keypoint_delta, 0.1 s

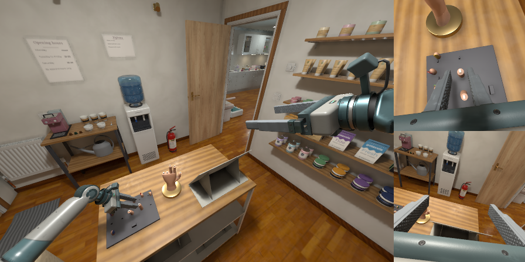R 211 170 368, -46 41 79, 83 -12 54, 128. L -356 741 431, 46 82 32, 51 5 -86, 34. Base. Camera 840, 0 52 86, 100 0 0

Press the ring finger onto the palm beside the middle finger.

R500500500500500501500500500 L503519503 B500500500
